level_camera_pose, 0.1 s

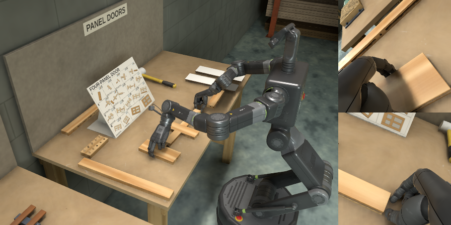R 187 1084 1613, -16 95 -26, -86 0 50, 3, tips 15 33 125, 16 60 126, 6 43 74, -10 40 66, -22 39 59. L -49 1083 1250, 0 100 1, 51 0 86, 73, tips 16 -4 125, 24 -92 125, 6 -92 125, -10 -43 56, -22 -42 51. Base. Camera 1100, 1 57 82, 100 -1 0
R547771653484595474414500550003t500500500i500500500m500500500r500500500l500500500 L488771562500600501551500586073t500500500i500500500m500500500r500500500l500500500 B500500500

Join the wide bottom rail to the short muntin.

L488771563500600501551500586058t502466496i499520500m500518498
